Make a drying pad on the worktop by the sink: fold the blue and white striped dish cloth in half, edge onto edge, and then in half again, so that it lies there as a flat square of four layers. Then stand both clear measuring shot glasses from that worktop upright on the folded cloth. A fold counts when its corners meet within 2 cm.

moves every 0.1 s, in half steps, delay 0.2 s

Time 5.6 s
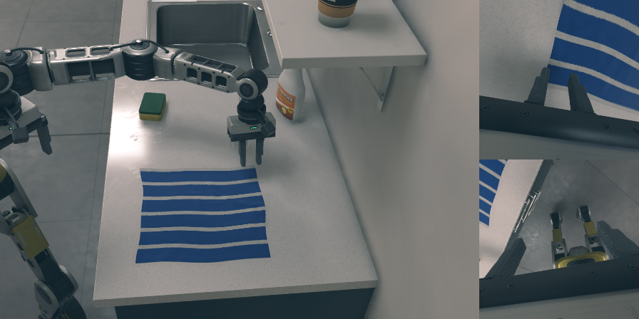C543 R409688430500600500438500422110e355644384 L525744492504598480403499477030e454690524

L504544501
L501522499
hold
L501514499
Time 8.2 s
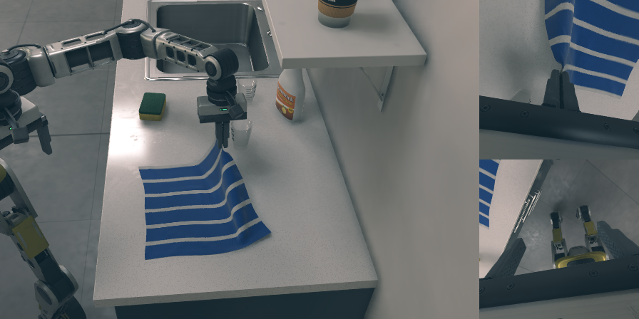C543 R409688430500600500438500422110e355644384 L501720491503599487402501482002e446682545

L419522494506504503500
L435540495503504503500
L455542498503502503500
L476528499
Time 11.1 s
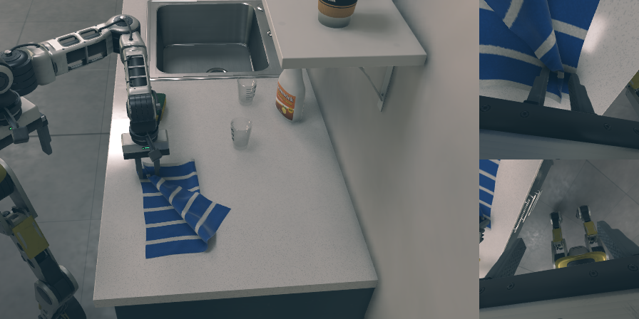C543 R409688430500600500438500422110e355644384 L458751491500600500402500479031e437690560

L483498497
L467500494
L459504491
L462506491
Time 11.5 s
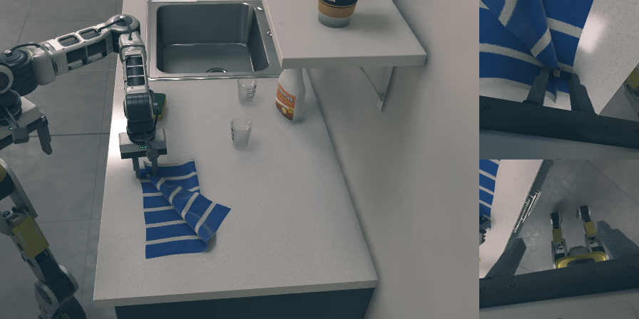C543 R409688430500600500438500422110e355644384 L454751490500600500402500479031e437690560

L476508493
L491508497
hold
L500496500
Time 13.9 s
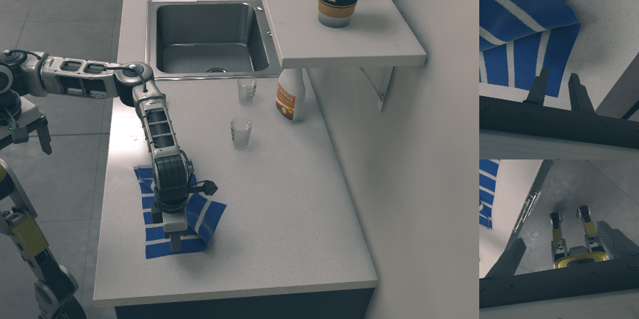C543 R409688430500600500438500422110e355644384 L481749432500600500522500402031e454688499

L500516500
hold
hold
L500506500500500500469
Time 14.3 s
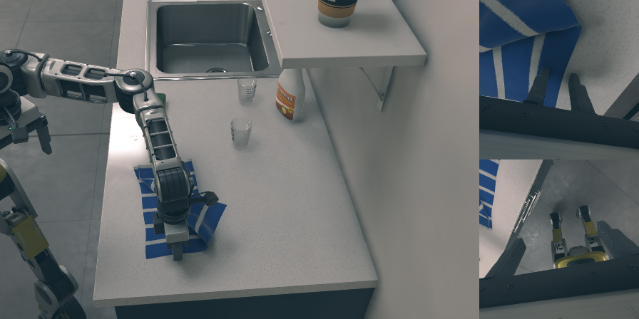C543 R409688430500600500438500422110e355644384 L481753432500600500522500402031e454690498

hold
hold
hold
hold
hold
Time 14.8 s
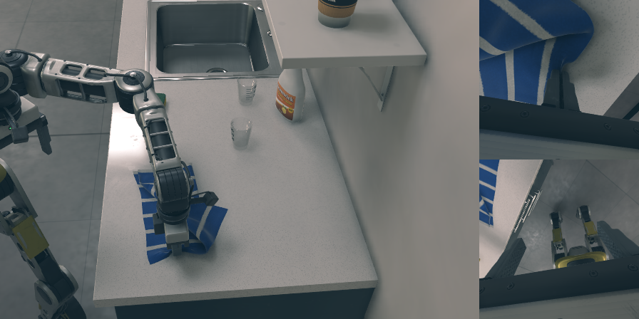C543 R409688430500600500438500422110e355644384 L481753432500600500522500402003e454690498

hold
L500504500500500500528
L500502500
L500502503
L500496503e501492501
L500472503e501480499
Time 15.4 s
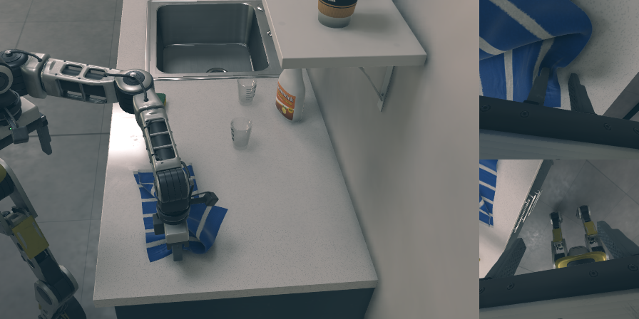C543 R409688430500600500438500422110e355644384 L481753432500600500522500402030e454690498

L503448506500502500500e501472504
L513448527500512500500
L528460552500522500500
L541478573500530500500
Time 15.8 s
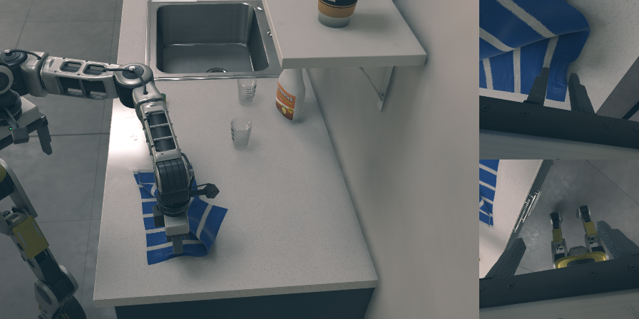C543 R409688430500600500438500422110e355644384 L482744434500600500518500402031e454685501

L547492581500536500500
L547498584501538501500
L547502584501538501500
L545508580500536500500e495500551
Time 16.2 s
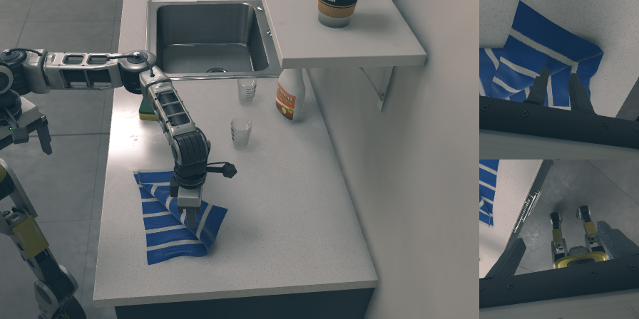C543 R409688430500600500438500422110e355644384 L492741451500600500493500400031e455685513

L539520571500532500500
L525538543500520500500
L510554515
L501548501
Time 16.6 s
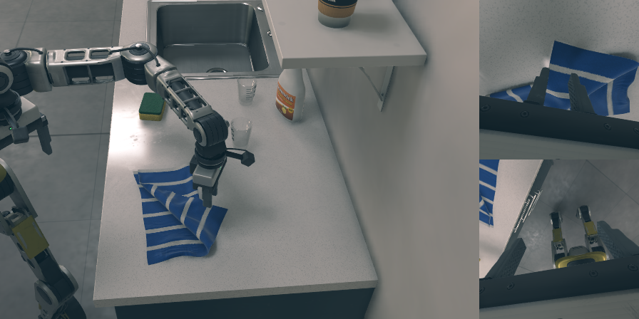C543 R409688430500600500438500422110e355644384 L500746466500600499471499404031e454687522

L499530499
L500514500
hold
hold
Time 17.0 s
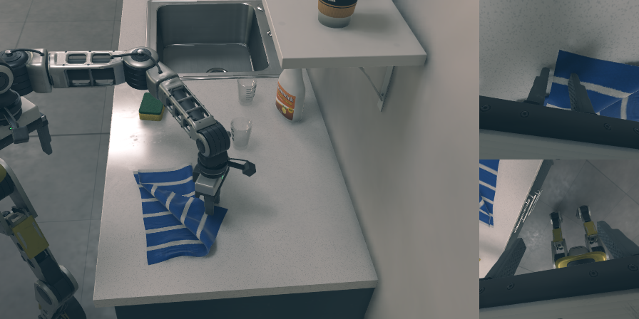C543 R409688430500600500438500422110e355644384 L500753466500600499471499404030e454690521

hold
L500506500501500499470
hold
hold
L497500500501502501500
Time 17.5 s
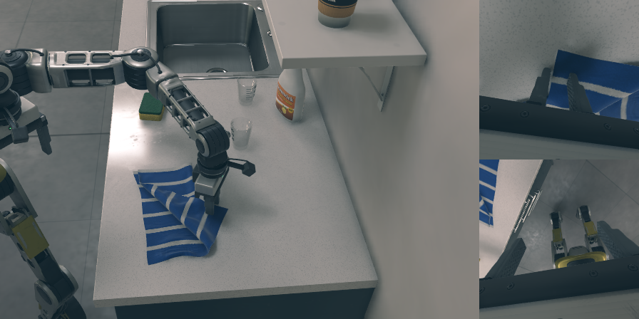C543 R409688430500600500438500422110e355644384 L500753466500600499470500404003e454690522

L488474489501510501500
L475444474500520500500
L465422464500532500500e500466492
L458418460500540500500e501464484
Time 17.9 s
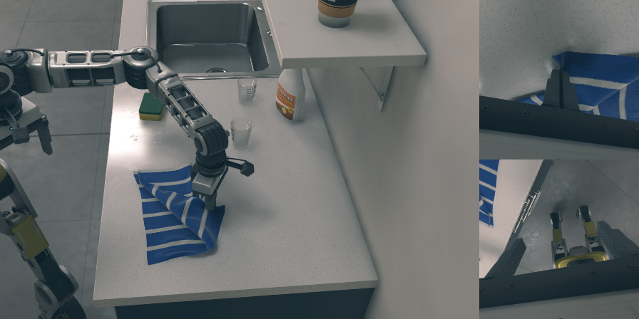C543 R409688430500600500438500422110e355644384 L497747463500600500463500407003e454688521

L451422456500546500500e500466483
L447434451500548500500e500470477
L445468444500552500500
L445510436501552501500
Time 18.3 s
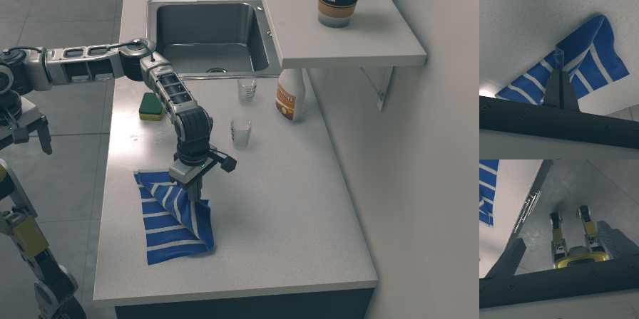C543 R409688430500600500438500422110e355644384 L487730453500600500435500424003e454680518

L452546434501548501500
L459566438500544500500
L462574447499540499500
L467572454500538500500
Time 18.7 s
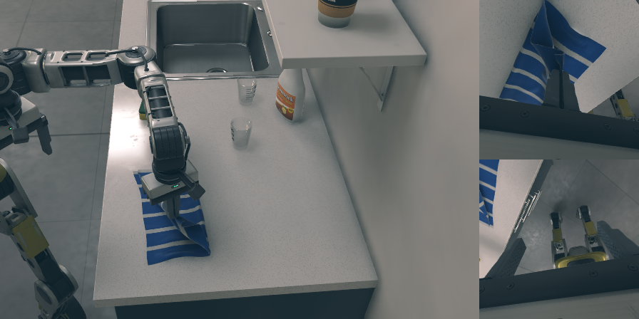C543 R409688430500600500438500422110e355644384 L477738439500600501412500453003e455684508

L474560464499528501500e497520472
L481544476499516501500
L491522489
hold
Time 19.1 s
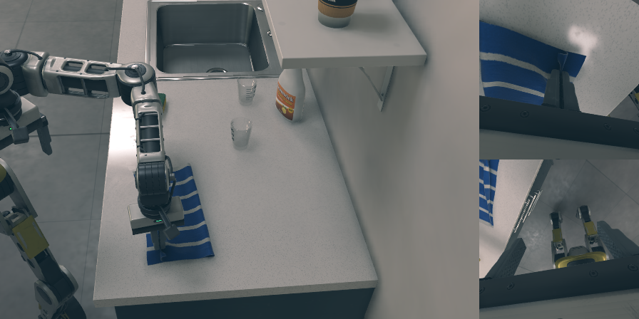C543 R409688430500600500438500422110e355644384 L471751431500600500404500473003e455689501

L500500500
hold
L500500500500500500529
L500498500
hold
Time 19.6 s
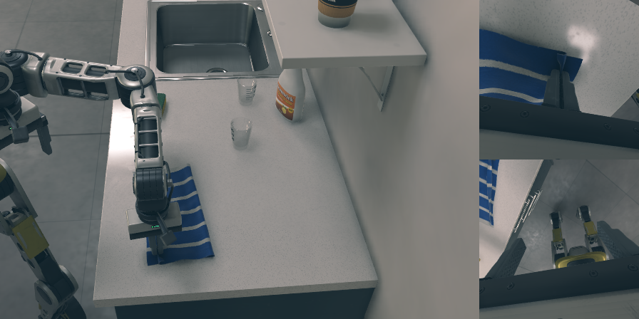C543 R409688430500600500438500422110e355644384 L470752431500600500404500473010e454689501

L500496500
L497496500
L482498496
L464500491
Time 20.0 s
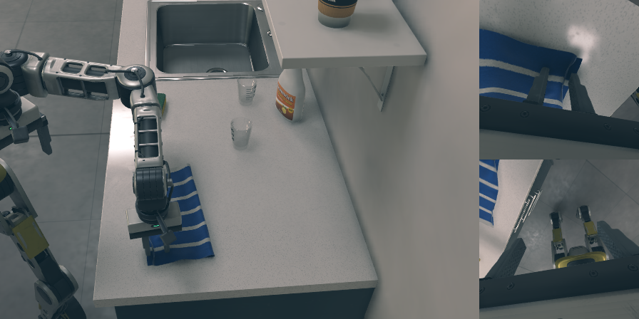C543 R409688430500600500438500422110e355644384 L470751431500600500404500474032e454689501

L456502488
L459504488
L474508492
L491510497
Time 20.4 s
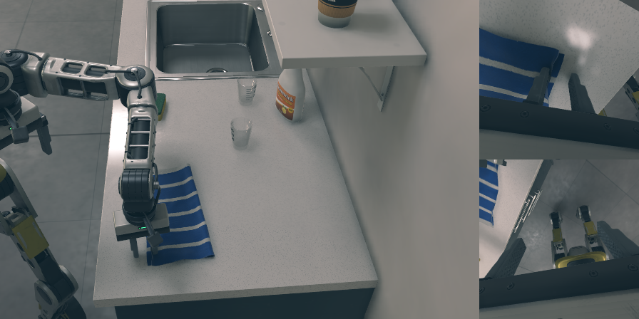C543 R409688430500600500438500422110e355644384 L462751429500600500404500473032e454689500

hold
L501496501500500500500
L504470501
L508444500500496500500
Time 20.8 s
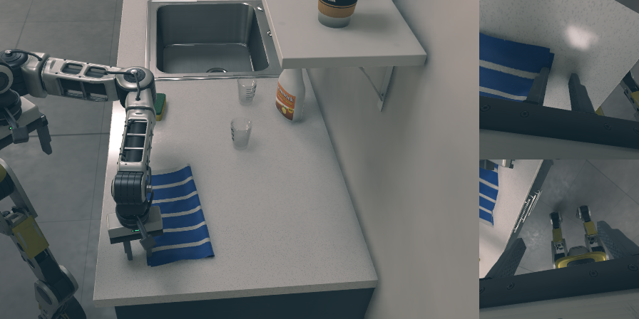C543 R409688430500600500438500422110e355644384 L461752428500600500404500474032e454689500

L514452497500478500500
L521476495500458500500e498484490
L525490494500446500500e498490490
L525496494500442500500e498496487
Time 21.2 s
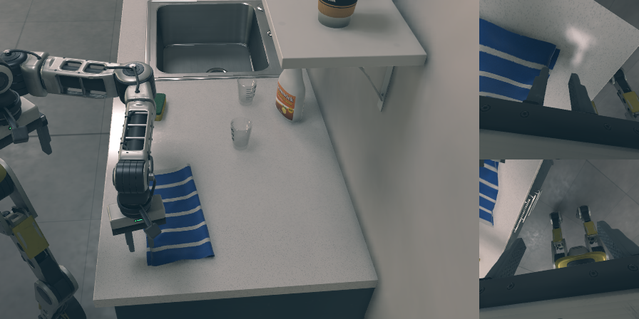C543 R409688430500600500438500422110e355644384 L464743428500600500409500458032e454685499

L527500495500442500500e498500487
L530500495500442500500e497498492
L530500495500440500500
L531500494500440500500
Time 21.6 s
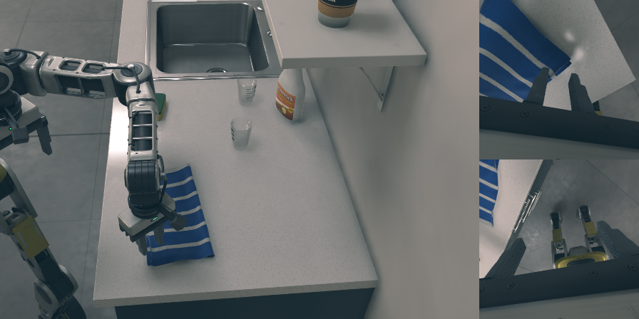C543 R409688430500600500438500422110e355644384 L470743427500600500436500423032e454685497

L531500494499442499500
L530502495499442499500
L530502495500442500500
L528502494500440500500
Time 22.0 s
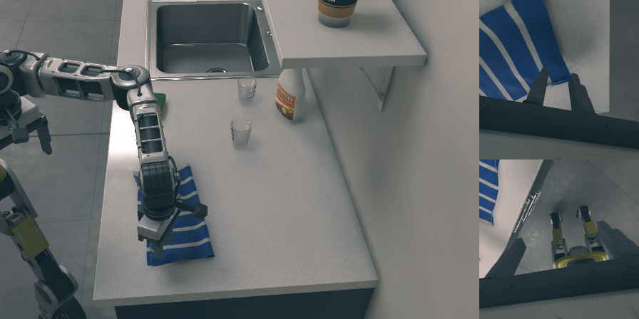C543 R409688430500600500438500422110e355644384 L476743426500600500476500403032e453685494

L525502494500440500500
L521508495500446500500e495500485
L517528497500466500500e496506490
L514546497500486500500
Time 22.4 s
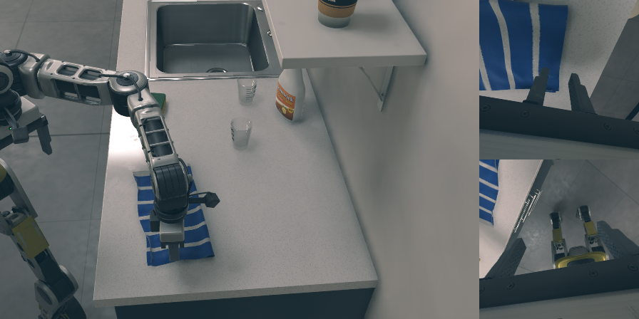C543 R409688430500600500438500422110e355644384 L482744424499600500520500402032e452686490

L507546498
L503532500
L500514500500500497500
L500504500
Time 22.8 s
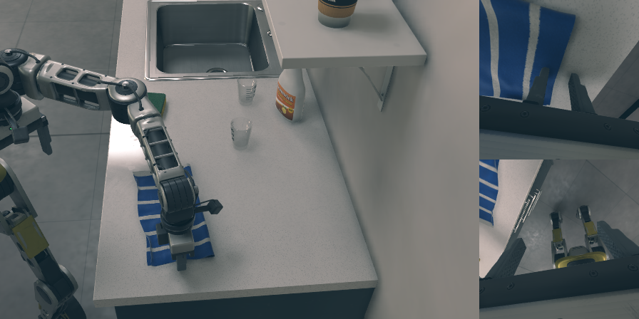C543 R409688430500600500438500422110e355644384 L484752424499600500526500403032e452690488

hold
hold
L497492511
L496484521
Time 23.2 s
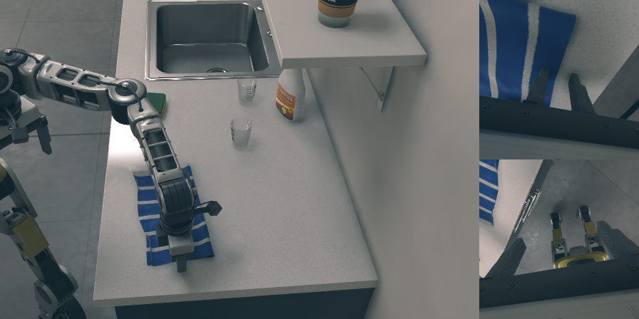C543 R409688430500600500438500422110e355644384 L484752424500600500526500403032e452690488

L496496518
L497514509
L499516501
hold
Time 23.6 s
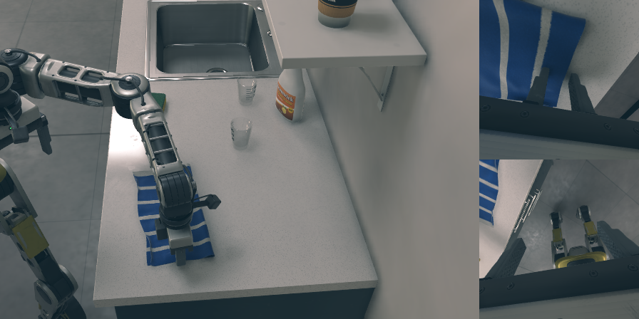C543 R409688430500600500438500422110e355644384 L483752427500600500526500403032e453690492

hold
L501504501500500500469
L501506501
L501504501
L500498503
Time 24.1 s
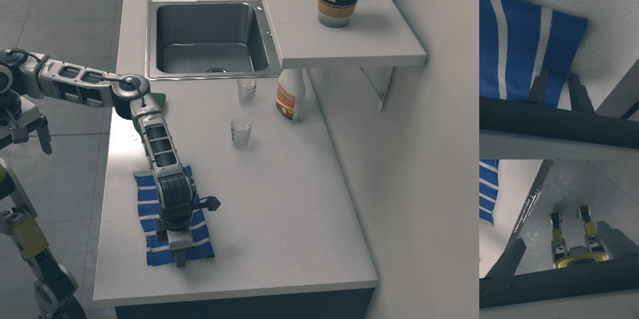C543 R409688430500600500438500422110e355644384 L483752427500600500526500403018e453690493

L496476516
L493448530
L492436531
L492446526e503468531
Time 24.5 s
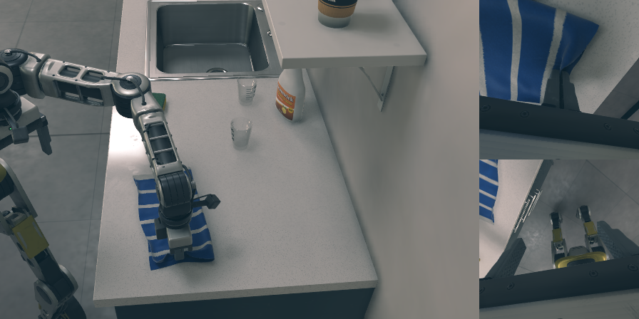C543 R409688430500600500438500422110e355644384 L482749430500600500526500403003e454687497

L495470514
hold
L500500500
hold
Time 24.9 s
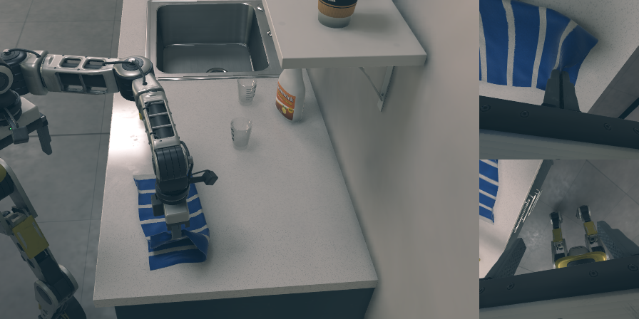C543 R409688430500600500438500422110e355644384 L481739434501600500526500403003e454683501

hold
hold
L504526487
L508552474
L507558473
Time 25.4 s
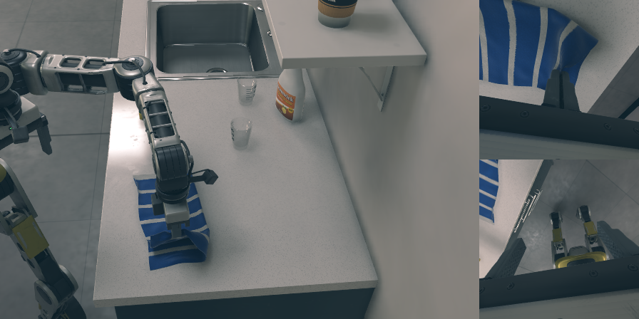C543 R409688430500600500438500422110e355644384 L481739434500600500526500403003e454683501

L505548480
L503528489
L501510496
hold
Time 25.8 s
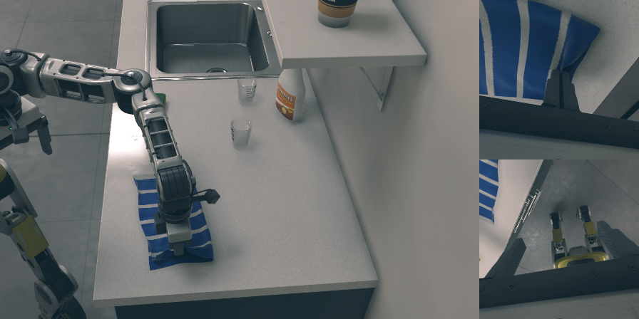C543 R409688430500600500438500422110e355644384 L482751429500600500526500403003e453689494

hold
L500498500500500500532
L500496500
L500496500
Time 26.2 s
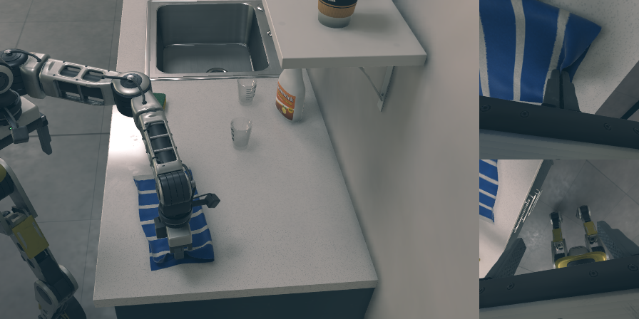C543 R409688430500600500438500422110e355644384 L483751429500600500526500403016e453689494

L501496499
L503498491
L504504484
L501510487
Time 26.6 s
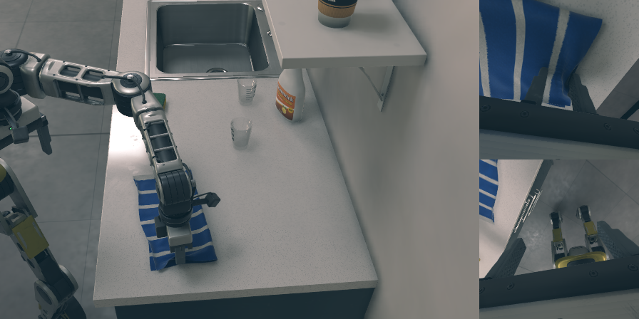C543 R409688430500600500438500422110e355644384 L483751428500600500526500403035e453689493

L501512496
L500508500
hold
hold
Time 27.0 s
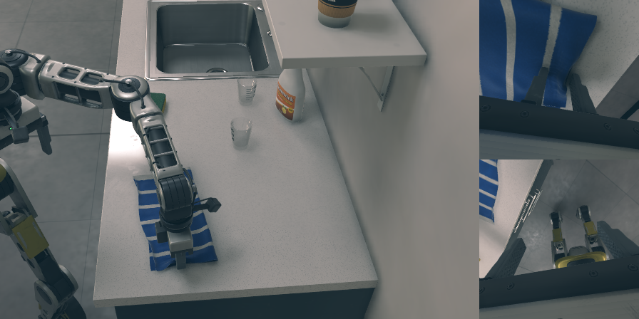C543 R409688430500600500438500422110e355644384 L483752426500600500526500403035e453690491

L500504500500500500466
L500506500
L500504500
L500498503
L496474516
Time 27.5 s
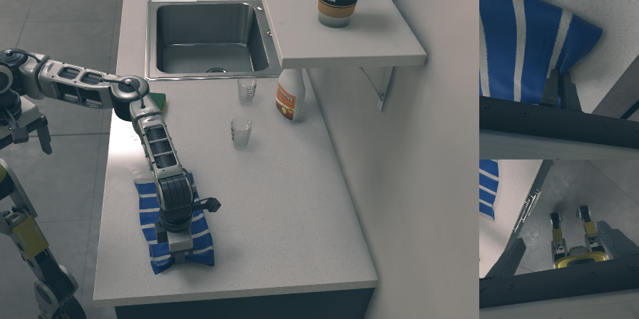C543 R409688430500600500438500422110e355644384 L483752426501600500526500403003e453690491

L492446528
L492436531e508462538
L493446527
L496470516
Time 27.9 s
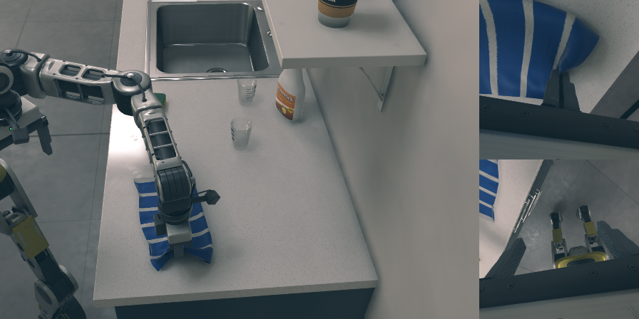C543 R409688430500600500438500422110e355644384 L482745430501600500526500403003e454685498

hold
L500500500
hold
hold
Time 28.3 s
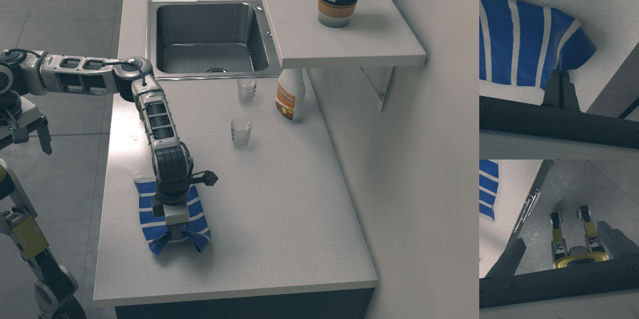C543 R409688430500600500438500422110e355644384 L481739433500600500526500403003e454683500

L500500500
hold
L499496504
L493476521
L488454544
L483440558
L480434564500498503500
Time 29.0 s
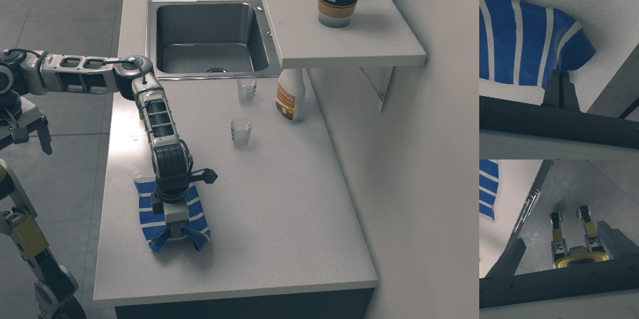C543 R409688430500600500438500422110e355644384 L480736436501600500526500403003e455681506

L480436570
L479446574
L476480580
L477518581e484508582
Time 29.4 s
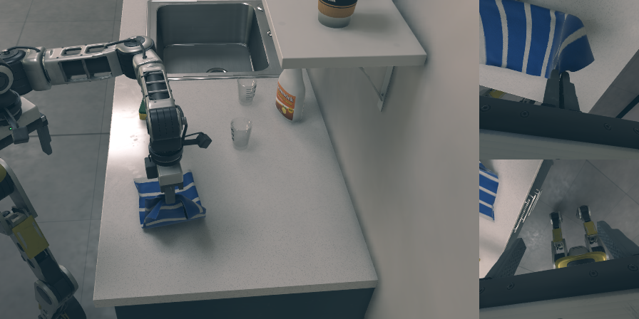C543 R409688430500600500438500422110e355644384 L476722451500600499527499404003e453677521

L480550575501498501500
L480566567
L481574563
L483574558
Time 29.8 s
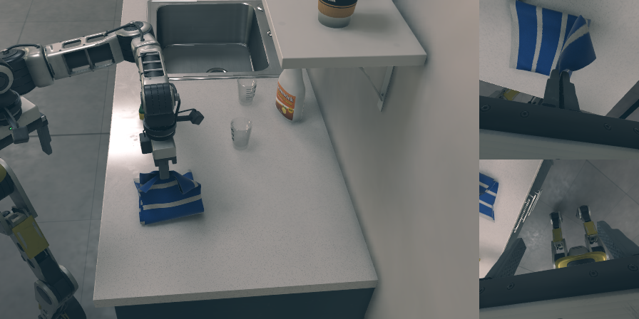C543 R409688430500600500438500422110e355644384 L471728468500600500528500404003e450681538

L484572554500498500500
L485568547
L489556537
L493540527
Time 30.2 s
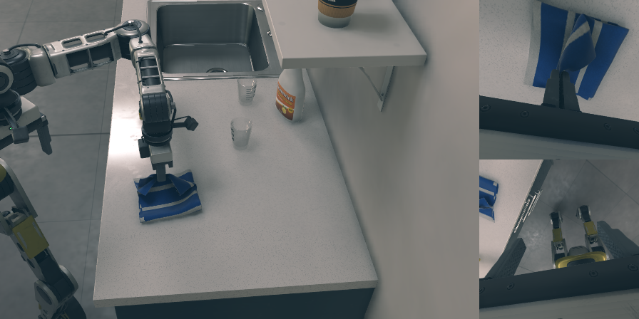C543 R409688430500600500438500422110e355644384 L467744480500600500528500404003e444687550

L496522513
L499508504
hold
hold
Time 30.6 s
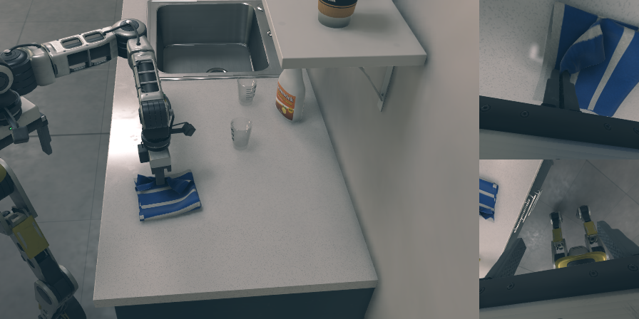C543 R409688430500600500438500422110e355644384 L466751485500600500528500404003e442689553

hold
L501500499500500500528
L501498499
hold
L499496504
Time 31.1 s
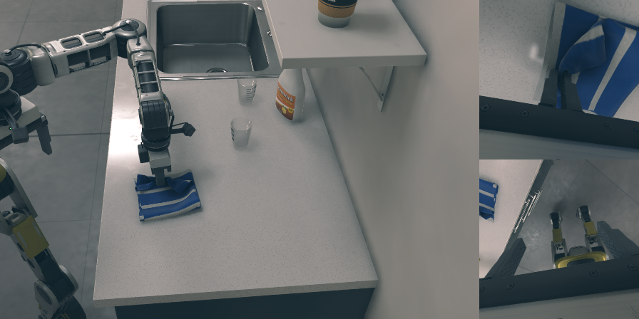C543 R409688430500600500438500422110e355644384 L466751485500600500528500404032e442689553

L493498521
L488500538
L485504547
L487504545
